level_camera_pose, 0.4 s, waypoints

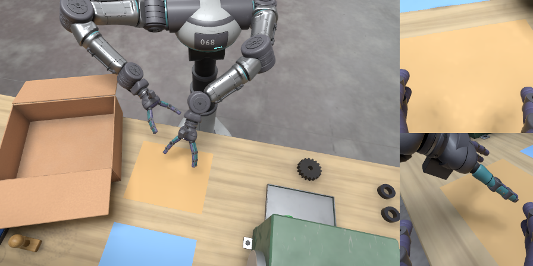R -89 639 421, 63 46 -62, -68 -5 -73, 83, tips 0 -50 96, 8 49 97, -8 49 97. L -44 673 315, -31 64 -70, -89 7 45, 83, tips 0 50 96, 8 -49 97, -8 -49 97. Camera 743, 2 86 51, 100 -2 0
R478660355563546438432495427083t500500500i500500500m500500500 L489668329469564430411507545083t500500500i500500500m500500500

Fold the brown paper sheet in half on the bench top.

R476669353543564436424487436083 L488669328470564430411507544083
